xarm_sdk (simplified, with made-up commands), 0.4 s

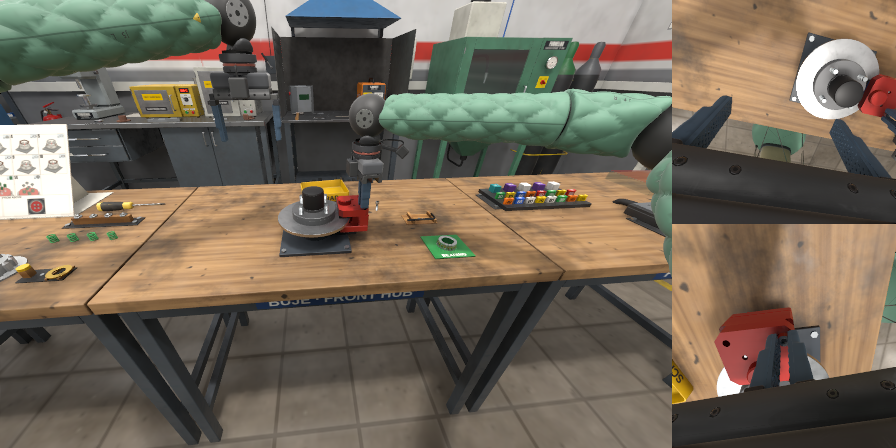R 720 -140 121, 0 0 -100, -100 -10 0, 10. L 750 124 288, 0 0 -100, 0 -100 0, 110. Base. Head -6 31. Camera 152 -9 410, 85 -9 -53, -10 -99 0
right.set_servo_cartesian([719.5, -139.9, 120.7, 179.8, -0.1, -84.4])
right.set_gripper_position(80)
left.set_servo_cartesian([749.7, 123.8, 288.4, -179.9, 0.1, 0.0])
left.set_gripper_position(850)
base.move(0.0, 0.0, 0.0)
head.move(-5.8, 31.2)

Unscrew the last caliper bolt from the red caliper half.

right.set_servo_cartesian([720.4, -140.3, 120.2, 179.9, 0.1, -45.1])
right.set_gripper_position(3)
left.set_servo_cartesian([749.8, 123.9, 288.3, -180.0, 0.1, 0.0])
